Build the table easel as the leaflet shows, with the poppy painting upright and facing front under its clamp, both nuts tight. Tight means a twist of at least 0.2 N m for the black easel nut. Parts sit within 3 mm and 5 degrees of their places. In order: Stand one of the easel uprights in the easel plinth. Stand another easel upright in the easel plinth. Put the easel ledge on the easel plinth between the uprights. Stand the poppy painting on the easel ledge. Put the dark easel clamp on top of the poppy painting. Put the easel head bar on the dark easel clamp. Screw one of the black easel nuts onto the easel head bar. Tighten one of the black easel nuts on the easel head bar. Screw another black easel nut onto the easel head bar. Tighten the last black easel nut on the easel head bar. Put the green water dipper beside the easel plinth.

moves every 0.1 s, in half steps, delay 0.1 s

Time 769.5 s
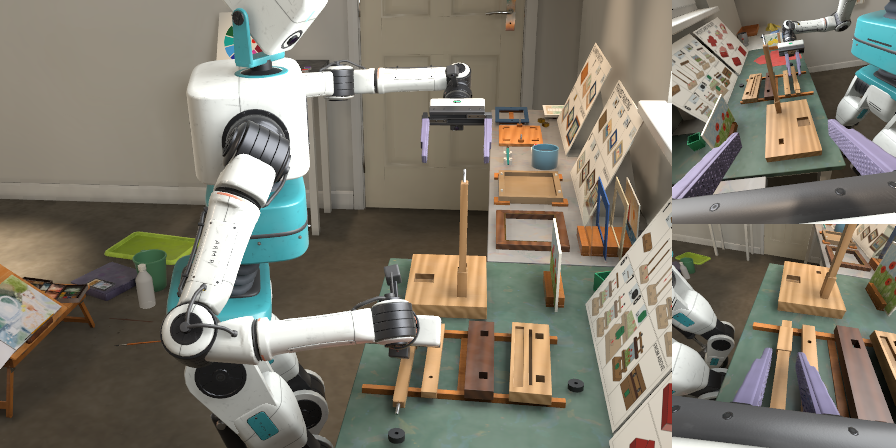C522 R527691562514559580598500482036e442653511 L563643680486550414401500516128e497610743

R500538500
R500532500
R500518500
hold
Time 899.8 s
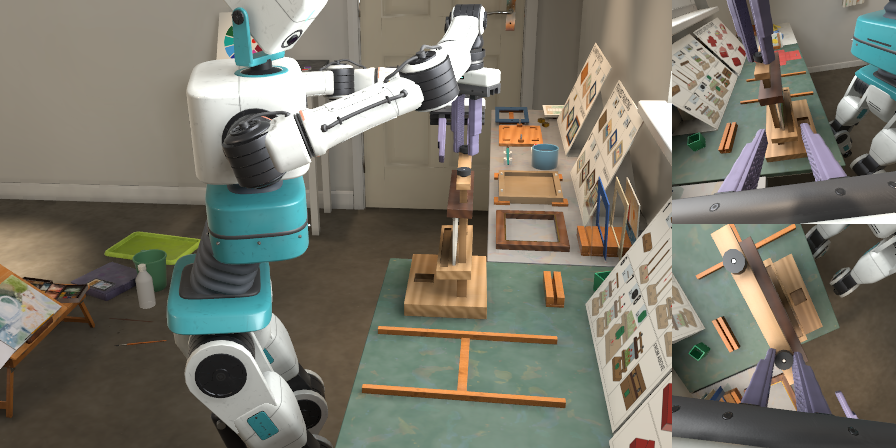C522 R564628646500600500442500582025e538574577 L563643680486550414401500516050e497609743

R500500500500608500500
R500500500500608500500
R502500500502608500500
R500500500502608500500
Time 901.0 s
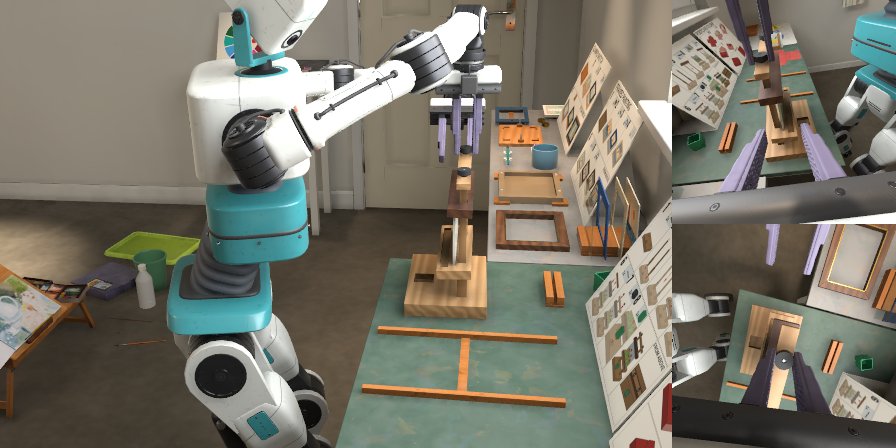C522 R564628646500600500596500473025e534566577 L563643680486550414401500516050e497609743

R500500500500610498500
R502500500500610500500
R502500500500608500500
R500500500500608500500
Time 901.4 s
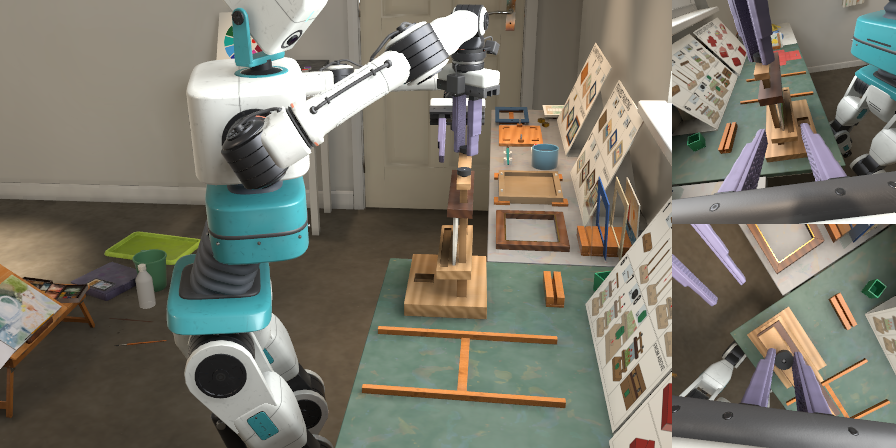C522 R564628646500600501545501411025e532562578 L563643680486550414401500516050e497610743

R500500500500608500500
R500500500498608500500
R500500500498608500500e482478513
R500500500500610500500
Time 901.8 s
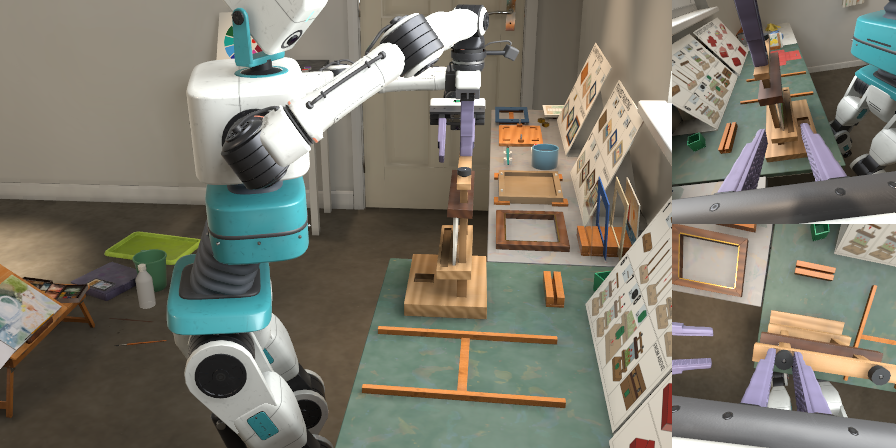C522 R564628646500600500466500406025e529558579 L563643680486550414401500516050e497610743

R500500500500610500500
R500500500498608500500
R500500500498608500500
R500500500500608500500
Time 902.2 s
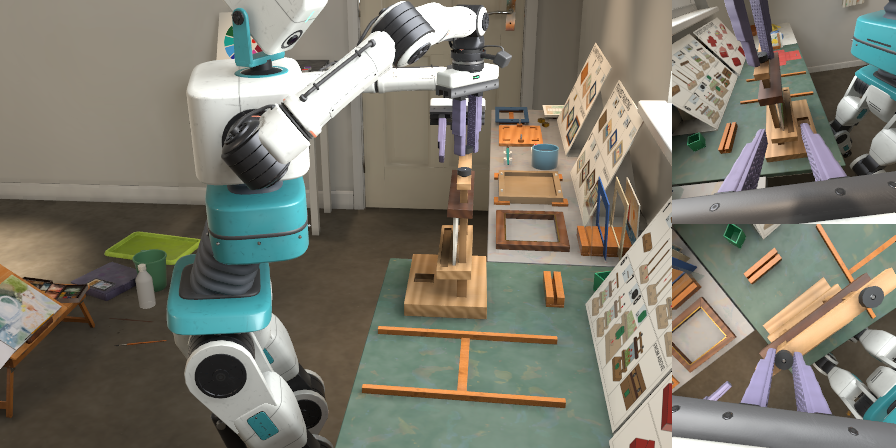C522 R564629646500600500408500462025e526555582 L563643680486550414401500516050e497610743

R500500500500600500500
R500500500500562500500
R500500500500522500500
hold
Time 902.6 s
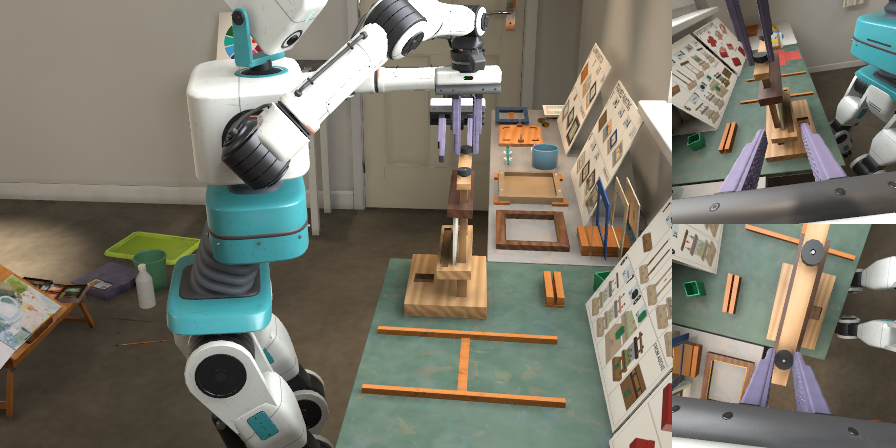C522 R564629646500600500400500509025e524552583 L563643680486550414401500516050e497610743

hold
R500500500500500500510
hold
hold
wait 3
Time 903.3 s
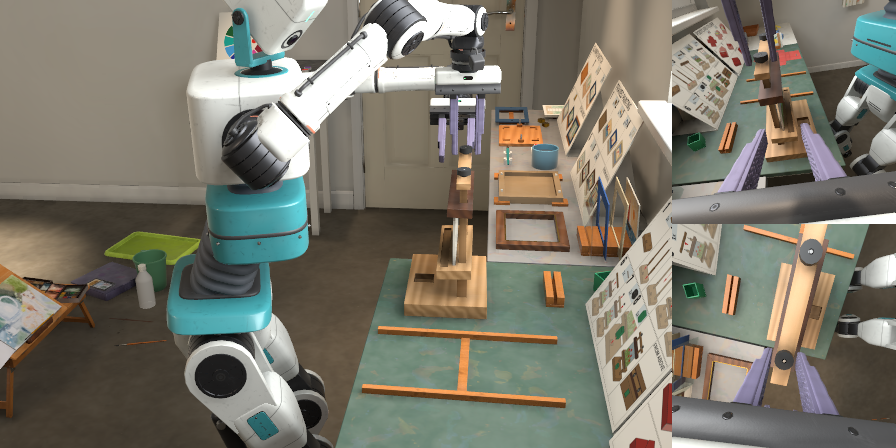C522 R564629646500600500400500509035e524552583 L563643680486550414401500516050e497610743

R500500500500492500500
R500500500500454500500
R500500498500414500500
R500500498500396500500
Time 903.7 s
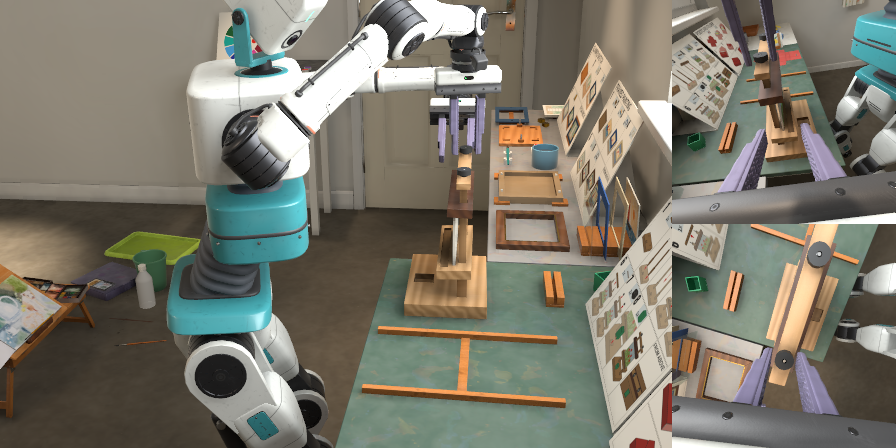C522 R564628646500600500401500485035e526554582 L563643680486550414401500516050e497610743

R500500500500392500500e513514495
R500500500500392500500
R500500500500392500500
R500500500500392500500
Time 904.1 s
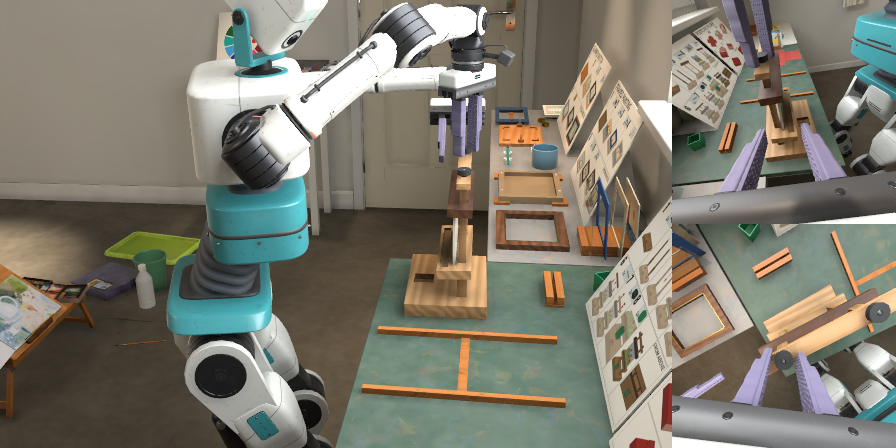C522 R564628646500600500443500418035e529558580 L563643680486550414401500516050e497610743

R500500500500392500500
R500500500500392500500
R500500502500390498500
R500502500500390500500
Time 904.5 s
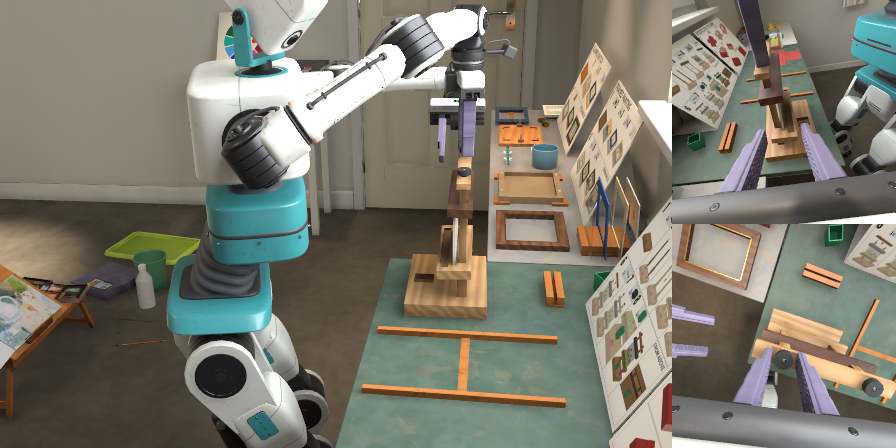C522 R564628646500600500521500402035e532562578 L563643680486550414401500516050e497610743

R500500500500392500500
R500500500500392500500e505510497
R500500500500392500500
R500500500500392500500
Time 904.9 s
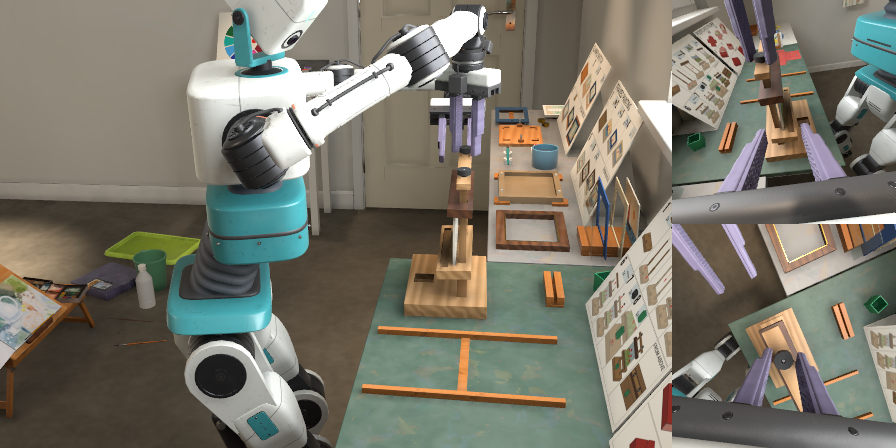C522 R564628646500600500586500450035e533565578 L563643680486550414401500516050e497610743

R502500500500392500500
R500500500500392500500
R500502500500392500500
R500500500500392500500
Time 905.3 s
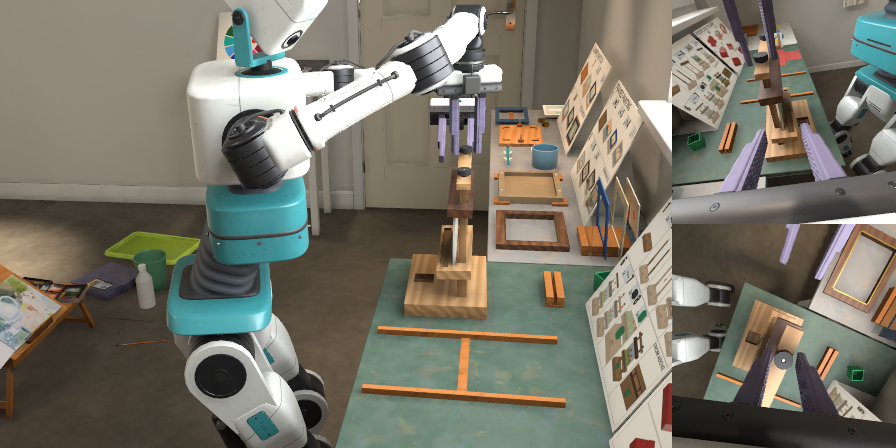C522 R564628646500600500596500529035e535569577 L563643680486550414401500516050e497610743

R500500500500392500500
R500500500500392500500
R498502500498390500500e501506504
R500500500498390500500
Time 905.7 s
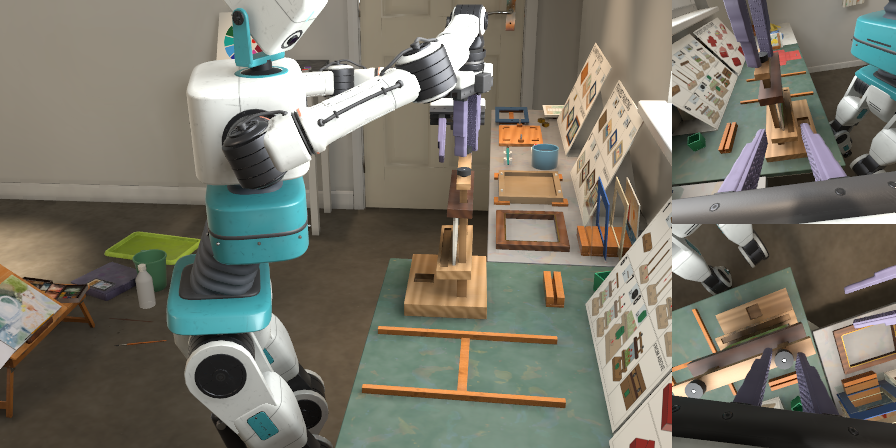C522 R564629646500600501544500590035e536571577 L563643680486550414401500516050e497610743

R500500500500392500500
R500500500500392500500
R500500500500392500500
R499500502500392500500
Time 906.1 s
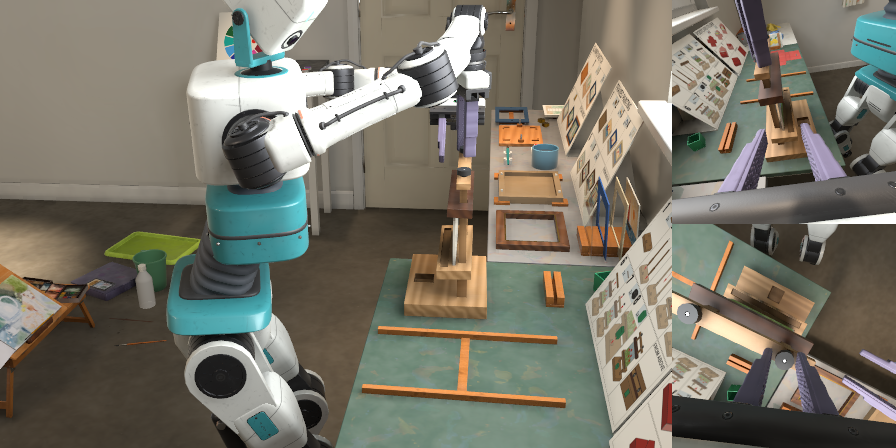C522 R564628646500600500464500593035e537574577 L563643680486550414401500516050e497610743

R500500500500398500500
R500500500500436500500
hold
R500500500
